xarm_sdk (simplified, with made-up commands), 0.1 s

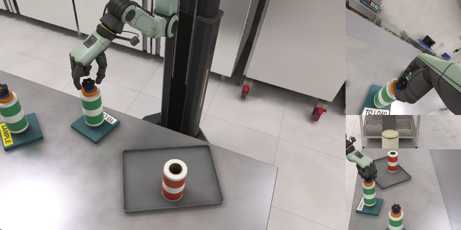R 545 29 227, 14 -3 -99, 96 -24 14, 30, tips 19 22 149, 20 91 150, 8 52 89, -13 48 80. Camera 1019 675 917, -57 -37 -73, -60 80 7
arm.set_servo_cartesian([545.5, 29.3, 226.9, 172.0, 0.1, 76.0])
arm.set_gripper_position(223)
arm.move_thumb(19.3, 22.2, 148.6)
arm.move_index(19.5, 90.8, 150.2)
arm.move_middle(8.1, 52.2, 89.2)
arm.move_ring(-13.2, 48.4, 79.6)

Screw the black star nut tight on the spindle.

arm.set_servo_cartesian([544.4, 27.7, 226.9, 171.9, 0.1, 76.0])
arm.set_gripper_position(221)
arm.move_thumb(19.2, 22.3, 148.6)
arm.move_index(19.5, 90.3, 150.2)
arm.move_middle(8.1, 52.0, 89.0)
arm.move_ring(-13.3, 48.0, 79.2)
